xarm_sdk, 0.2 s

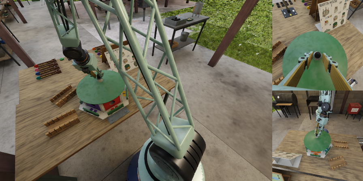R 752 12 298, 34 -28 -90, -62 -79 1, 46. Base. Camera 43 162 848, 53 -40 -74, -61 -80 0
arm.set_servo_cartesian([752.0, 12.4, 297.9, 179.1, -25.9, -37.8])
arm.set_gripper_position(222)
base.move(0.0, 0.0, 0.0)

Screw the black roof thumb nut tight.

arm.set_servo_cartesian([751.6, 10.2, 297.9, 179.9, -23.0, -28.1])
base.move(0.0, 0.2, 0.0)
